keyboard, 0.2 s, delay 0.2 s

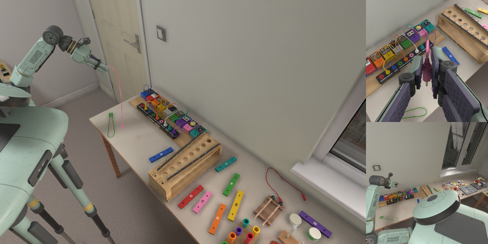R -388 598 996, 73 68 3, 4 1 -100, 11. Base. Camera 1108, -1 70 72, 100 1 0

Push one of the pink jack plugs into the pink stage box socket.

> d20 f52 s8 x4
